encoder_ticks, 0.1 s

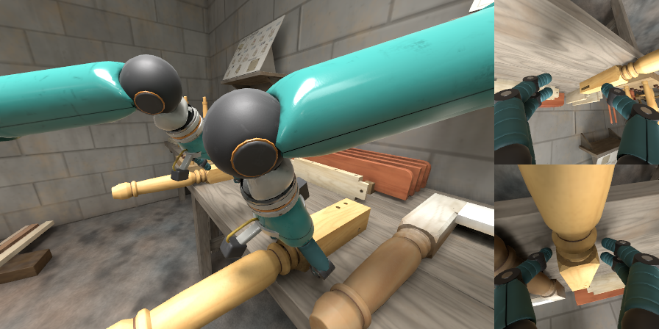R joints 109 20 -95 106 52 -96 65, 440 39 711, 50 -18 -85, 59 78 18, 71, tips 0 -45 145, 12 43 147, -12 43 146. L joints 56 66 -35 130 28 -78 -31, 545 224 790, 70 -3 -72, 12 99 7, 72, tips 0 45 145, 12 -43 147, -12 -44 146. Torso joints 365. Base. Head 19 17. Camera 181 31 932, 90 32 -30, 33 -94 0
3292,2273,970,3251,2643,960,2787,71,0,-45,145,12,43,147,-12,43,146,2679,2799,1646,3531,2370,1155,1698,72,0,45,145,12,-43,147,-12,-44,146,365,0,0,2048,2269,2247

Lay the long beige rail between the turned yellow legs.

3296,2276,975,3256,2649,955,2786,72,0,-45,145,12,44,147,-12,44,146,2679,2799,1646,3531,2370,1155,1698,73,0,45,145,12,-44,147,-12,-44,146,365,0,0,2048,2268,2246
